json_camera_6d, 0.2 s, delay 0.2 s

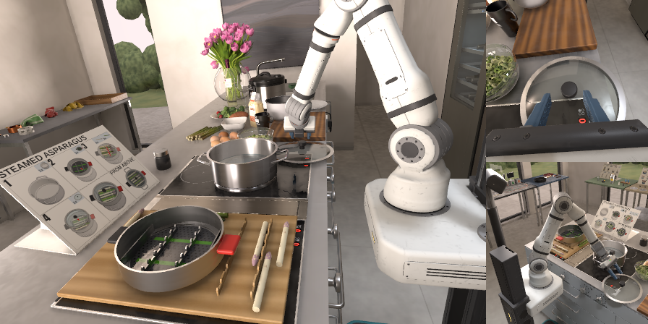R 228 -105 1211, 21 34 92, 97 3 -23, 52. Base. Camera 1419, -11 -91 -39
{"arm": {"position": [0.228, -0.105, 1.211], "rotation": [0.109, -0.942, 0.319, 0.972, 0.034, -0.231], "gripper": 0.052}, "base": [0.000, 0.000, 0.000]}

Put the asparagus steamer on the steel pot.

{"arm": {"position": [0.181, -0.108, 1.130], "rotation": [0.372, -0.867, 0.332, 0.898, 0.246, -0.365], "gripper": 0.049}, "base": [0.000, 0.000, 0.000]}
